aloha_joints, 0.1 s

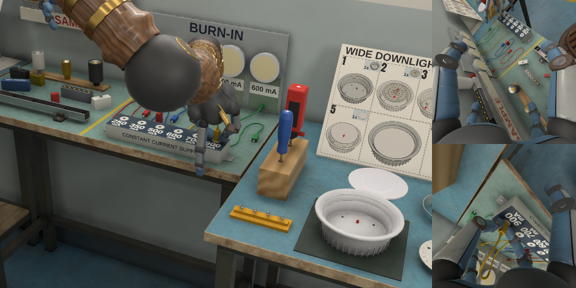R joints 82 56 -115 106 41 -55 -68, 634 -349 839, 42 14 -90, -29 96 1, 8, tips 0 -13 178, 116 0 177, -2 15 178, -116 0 177. L joints 49 23 -38 106 67 -106 34, 647 212 1066, 16 -72 -67, -97 -25 4, 195, tips 0 110 179, 110 0 179, 0 -110 179, -110 0 179. Torso joints 484. Camera -372 -1094 1476, 71 53 -47, 62 -78 6
[0.854, 0.402, -0.658, 1.851, 1.161, -1.853, 0.592, 1.00, 0.000, 0.110, 0.179, 0.110, 0.000, 0.179, 0.000, -0.110, 0.179, -0.110, 0.000, 0.179, 1.436, 0.969, -2.000, 1.844, 0.710, -0.956, -1.193, 0.04, 0.000, -0.013, 0.178, 0.116, 0.000, 0.177, -0.002, 0.015, 0.178, -0.116, 0.000, 0.177, 0.484]

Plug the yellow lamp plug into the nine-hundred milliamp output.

[0.853, 0.402, -0.658, 1.849, 1.161, -1.852, 0.591, 1.00, 0.000, 0.110, 0.179, 0.110, 0.000, 0.179, 0.000, -0.110, 0.179, -0.110, 0.000, 0.179, 1.408, 0.979, -1.988, 1.828, 0.741, -0.985, -1.194, 0.04, 0.000, -0.014, 0.178, 0.116, 0.000, 0.177, -0.001, 0.016, 0.178, -0.116, 0.000, 0.177, 0.484]
